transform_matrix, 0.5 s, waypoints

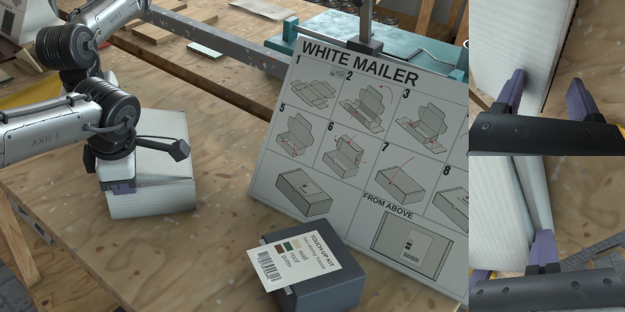R 399 -184 81, -5 17 -98, 28 -94 -18, 0. L 332 -58 101, 22 7 -97, -93 -29 -23, 60. Base. Camera 660 -738 604, -11 78 -62, 99 13 0
right matrix: 0.959 0.280 -0.049 0.399 0.284 -0.944 0.170 -0.184 0.001 -0.177 -0.984 0.081; gripper: 0.000
left matrix: 0.302 -0.928 0.218 0.332 -0.953 -0.294 0.069 -0.058 0.001 -0.229 -0.973 0.101; gripper: 0.060
base: 0.000 0.000 0.000

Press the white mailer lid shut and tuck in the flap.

right matrix: 0.959 0.280 -0.047 0.398 0.284 -0.944 0.169 -0.184 0.003 -0.175 -0.985 0.078
left matrix: 0.301 -0.944 0.135 0.323 -0.954 -0.298 0.043 -0.060 -0.001 -0.141 -0.990 0.077
